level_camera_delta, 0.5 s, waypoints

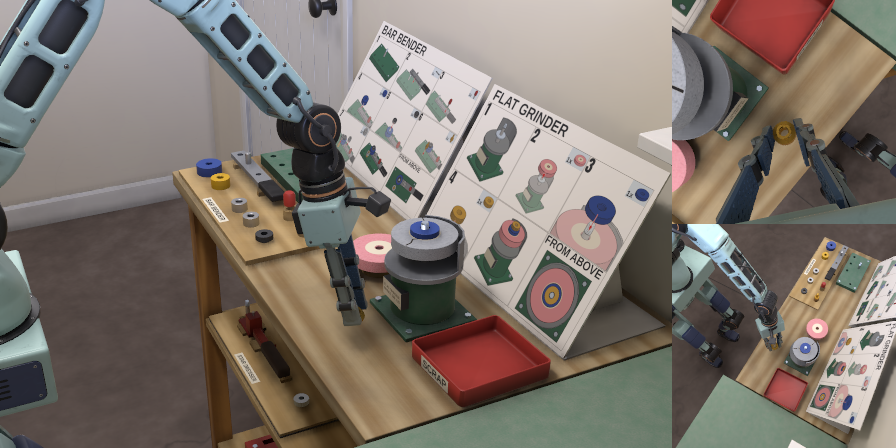R 14 732 1146, 21 98 -4, -23 0 -97, 32. Base. Camera 798, -1 46 89, 100 2 0

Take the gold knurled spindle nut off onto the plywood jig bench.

R499505493512527532491 B500500500
